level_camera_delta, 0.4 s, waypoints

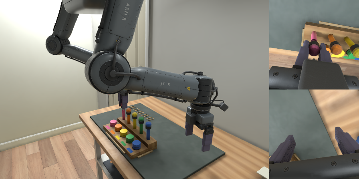R 233 402 581, 2 100 1, 29 0 -96, 94. L -65 388 878, -1 100 -1, 53 0 -85, 26. Base. Camera 527, 0 32 95, 100 1 0

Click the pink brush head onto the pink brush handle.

R500500500 L498521500500500500474 B500500500
